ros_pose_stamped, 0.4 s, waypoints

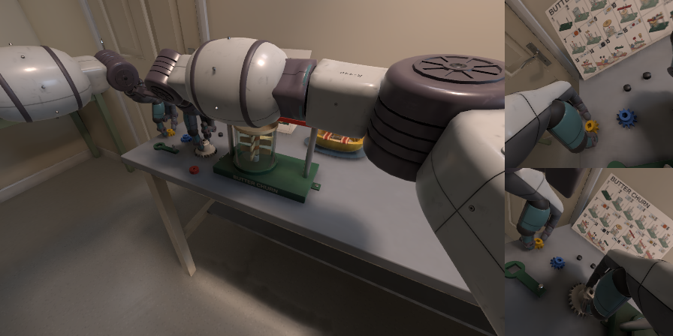R 702 438 41, 0 0 -100, 99 16 0, 11, tips 21 35 153, 24 79 155, 9 54 83. L 739 633 26, 0 1 -100, -98 -20 0, 17, tips 21 -32 153, 23 -84 155, 9 -54 92. Base. Camera 261 39 372, 71 36 -61, 45 -89 0
right_pose: {position: {x: 0.7023, y: 0.4376, z: 0.0406}, orientation: {x: 0.650, y: 0.760, z: -0.001, w: 0.002}}
right_gripper: {position: 0.0113}
right_thumb: {thumb_x: 0.0212, thumb_y: 0.0347, thumb_z: 0.1528}
right_index: {index_x: 0.0238, index_y: 0.0790, index_z: 0.1546}
right_middle: {middle_x: 0.0089, middle_y: 0.0539, middle_z: 0.0831}
left_pose: {position: {x: 0.7389, y: 0.6327, z: 0.0262}, orientation: {x: -0.773, y: 0.634, z: 0.004, w: 0.003}}
left_gripper: {position: 0.0171}
left_thumb: {thumb_x: 0.0212, thumb_y: -0.0317, thumb_z: 0.1532}
left_index: {index_x: 0.0226, index_y: -0.0845, index_z: 0.1547}
left_middle: {middle_x: 0.0089, middle_y: -0.0540, middle_z: 0.0924}
base: {forward: 0.0000, left: 0.0000, turn_left: 0.000}

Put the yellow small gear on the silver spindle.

right_pose: {position: {x: 0.7023, y: 0.4376, z: 0.0409}, orientation: {x: 0.650, y: 0.760, z: 0.000, w: 0.002}}
right_gripper: {position: 0.0000}
right_thumb: {thumb_x: 0.0226, thumb_y: 0.0521, thumb_z: 0.1481}
right_index: {index_x: 0.0255, index_y: 0.0617, index_z: 0.1495}
right_middle: {middle_x: 0.0089, middle_y: 0.0549, middle_z: 0.0796}
left_gripper: {position: 0.0073}
left_thumb: {thumb_x: 0.0212, thumb_y: -0.0376, thumb_z: 0.1532}
left_index: {index_x: 0.0240, index_y: -0.0762, index_z: 0.1548}
left_middle: {middle_x: 0.0089, middle_y: -0.0539, middle_z: 0.0925}
